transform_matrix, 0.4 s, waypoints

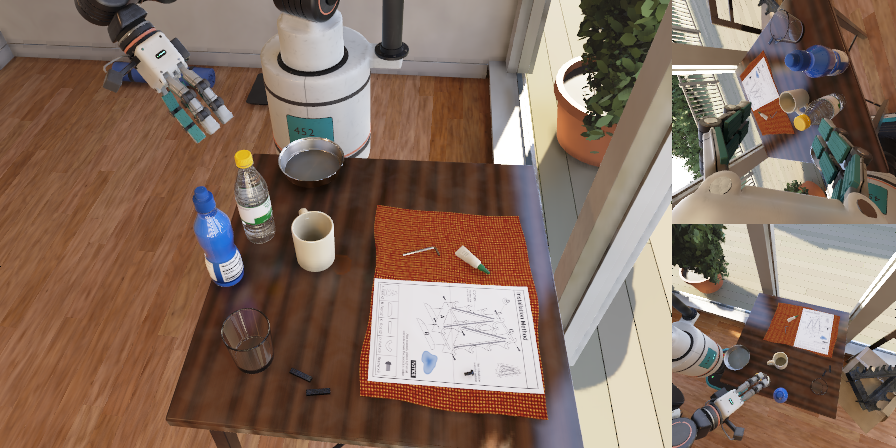R 575 -58 293, 28 61 -74, -52 -55 -65, 96. Camera 1258 295 853, -65 -14 -75, -16 99 -5
matrix: 0.806 -0.523 0.276 0.575 -0.567 -0.552 0.611 -0.058 -0.167 -0.649 -0.742 0.293; gripper: 0.096

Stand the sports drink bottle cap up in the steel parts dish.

matrix: 0.940 -0.238 0.244 0.617 -0.326 -0.833 0.446 -0.069 0.097 -0.499 -0.861 0.274
